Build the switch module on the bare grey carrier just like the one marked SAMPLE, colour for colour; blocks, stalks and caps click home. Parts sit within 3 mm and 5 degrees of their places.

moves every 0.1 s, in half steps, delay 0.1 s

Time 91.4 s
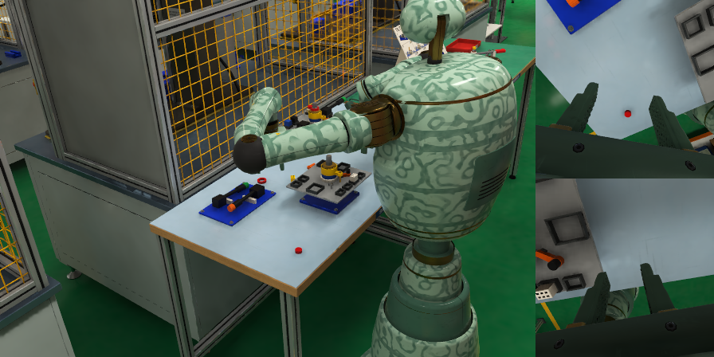C528 R575709682499600501559500581038e632650722 L492693622501600499599499517062e483641550

R560512612502496499500
R561512609502496499500
R562512611502496499500
R560512612
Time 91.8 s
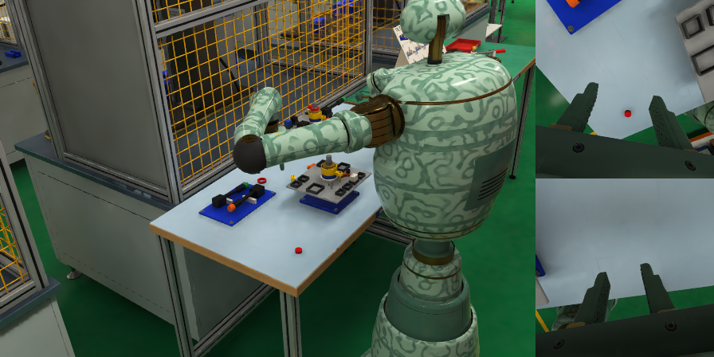C528 R588711706499600501557500582038e656651724 L492693622501600499599499517062e483641550

R559510610500496500500
R561510609
R559510610502496499500
R559512610
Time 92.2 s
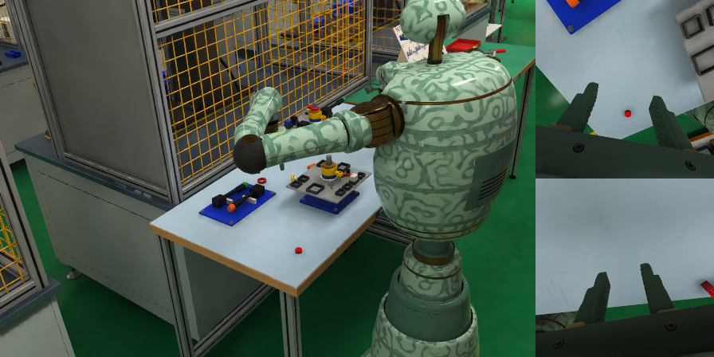C528 R601713730499600500555501584038e672651722 L492693622501600499599499517062e483641550

R559512610502496499500
R559510610
R561512609502496499500
R557514606
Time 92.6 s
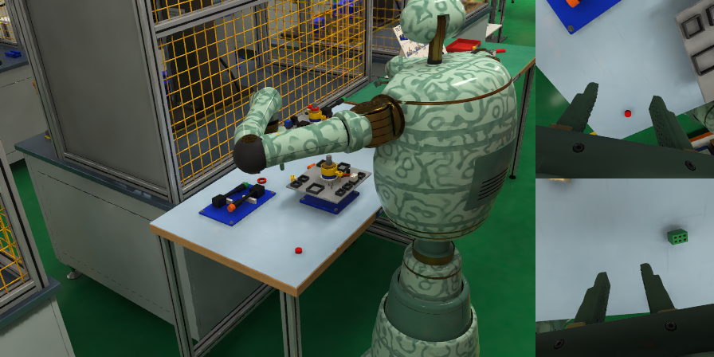C528 R614716754500600500552500585038e678651720 L492693622501600499599499517062e483641550

R545530585502498499500
R532546560
R515550531
R504544509
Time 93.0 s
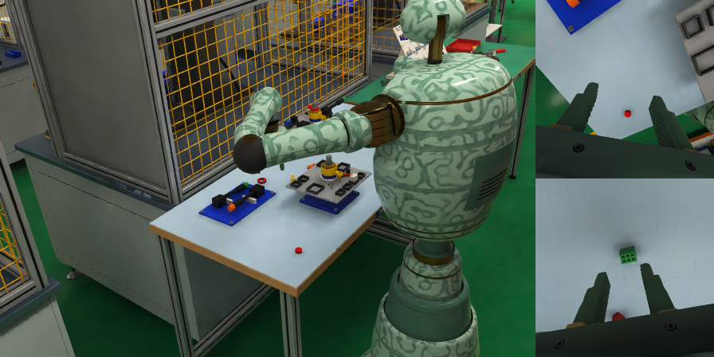C528 R624723770500600499551501586038e675654721 L492693622501600499599499517062e483641550

R498526501
hold
R497500499
hold
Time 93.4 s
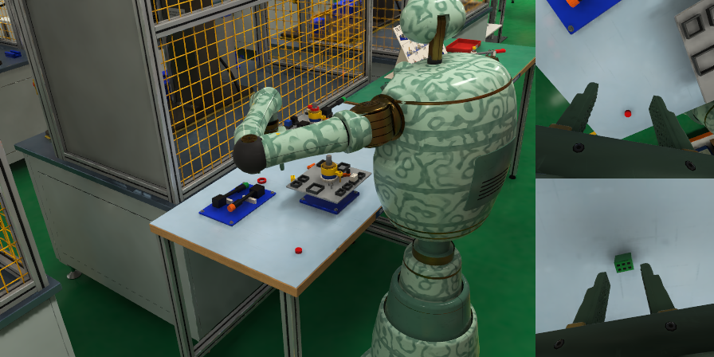C528 R624728771500600500551500586038e673657721 L492693622501600499599499517062e483641550

R499500498
hold
hold
R501500497
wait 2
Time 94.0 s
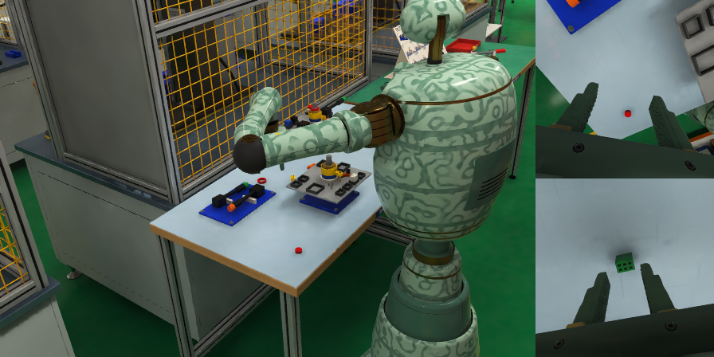C528 R624728771500600500551500586038e673657720 L492693622501600499599499517062e483641550

R499498498
hold
R500510500
R502534499
R502544499
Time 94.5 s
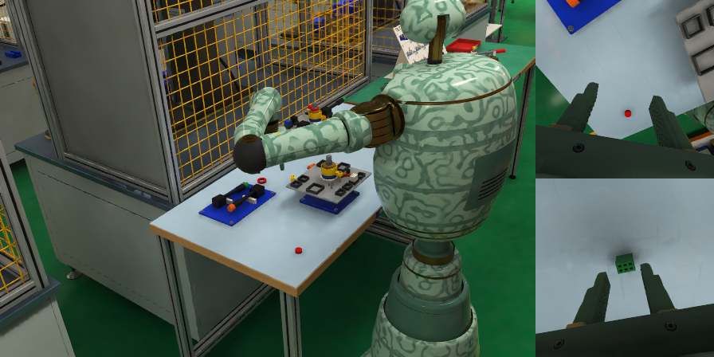C528 R623729771500600500551500586038e673657720 L492693622501600499599499517062e483641550

R500536500
R500522500
R499512498
R500506500
